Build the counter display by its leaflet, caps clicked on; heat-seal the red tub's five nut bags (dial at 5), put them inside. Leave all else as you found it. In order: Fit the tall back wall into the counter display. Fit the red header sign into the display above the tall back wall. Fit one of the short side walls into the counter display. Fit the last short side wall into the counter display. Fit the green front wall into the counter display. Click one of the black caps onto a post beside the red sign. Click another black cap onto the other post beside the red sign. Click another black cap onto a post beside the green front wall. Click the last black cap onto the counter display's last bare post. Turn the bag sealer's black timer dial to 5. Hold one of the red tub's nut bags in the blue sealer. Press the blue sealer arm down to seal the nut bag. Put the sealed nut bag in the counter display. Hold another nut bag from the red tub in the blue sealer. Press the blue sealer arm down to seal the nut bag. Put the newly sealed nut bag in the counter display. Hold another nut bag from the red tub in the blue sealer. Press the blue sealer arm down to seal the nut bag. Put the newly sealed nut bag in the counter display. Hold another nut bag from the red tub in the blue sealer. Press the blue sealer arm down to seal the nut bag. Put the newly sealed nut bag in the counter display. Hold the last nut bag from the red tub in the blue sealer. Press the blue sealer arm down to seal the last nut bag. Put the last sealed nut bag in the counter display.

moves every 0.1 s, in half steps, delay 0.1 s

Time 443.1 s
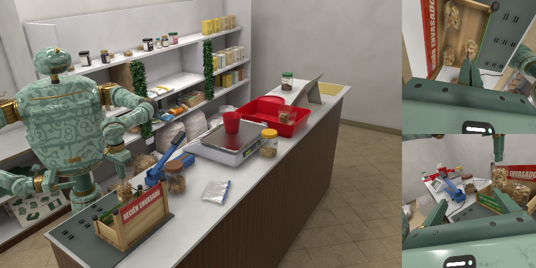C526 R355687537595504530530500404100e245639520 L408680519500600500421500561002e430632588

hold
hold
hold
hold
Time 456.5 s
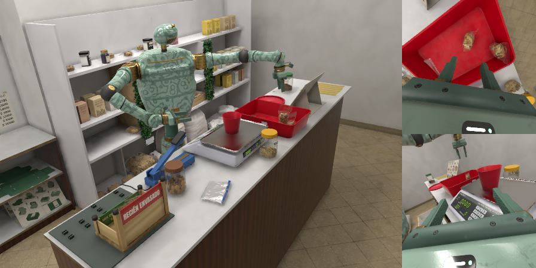C526 R471687689595504529529500404100e362639672 L622674745514599501512500401052e568628799

hold
hold
hold
hold
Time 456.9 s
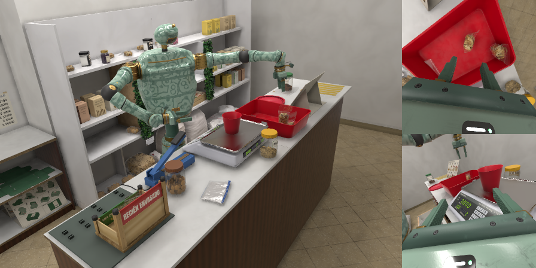C526 R471687690595504529529500404100e362639673 L622674745514599501512500401052e568628799

hold
L506526502
L512556503500502500503
L518580501500504500500
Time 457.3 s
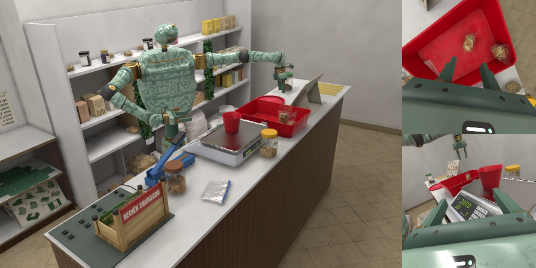C526 R471687690595504529529500404100e362639673 L623679745513599502511500401054e568629799

L520592501500504500500
L518592503500504498500
L516584503
L512576503
